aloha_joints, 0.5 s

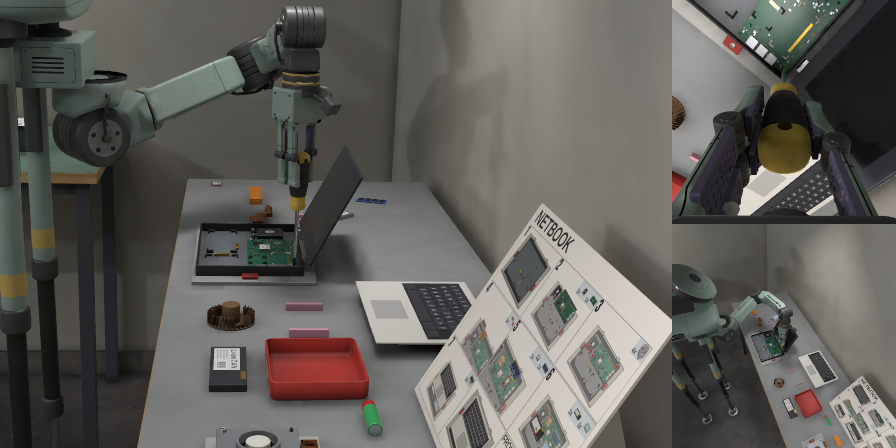R joints -34 106 67 111 -114 -105 145, 595 -175 190, 0 0 -100, 76 65 0, 31. Torso joints 598. Base. Camera 486 -1881 592, 10 96 -28, 99 -9 4
[-0.594, 1.854, 1.163, 1.946, -1.998, -1.826, 2.533, 0.26, 0.598, 0.000, 0.000, 0.000]

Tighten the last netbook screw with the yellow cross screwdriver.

[-0.651, 1.981, 1.236, 1.943, -2.081, -1.708, 1.554, 0.18, 0.598, 0.000, 0.000, 0.000]
